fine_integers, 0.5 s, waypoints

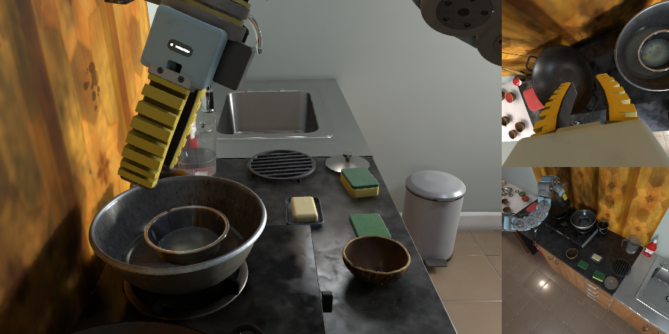R 773 50 363, 41 14 -90, -7 -98 -18, 37. Base. Camera 669 401 534, 4 -90 -44, -100 -3 -4
77338,5003,36285,-29090,1661,-6166,3653,0,0,0

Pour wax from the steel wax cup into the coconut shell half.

75186,-2055,31044,-29939,-3149,-6231,2645,0,-1,0
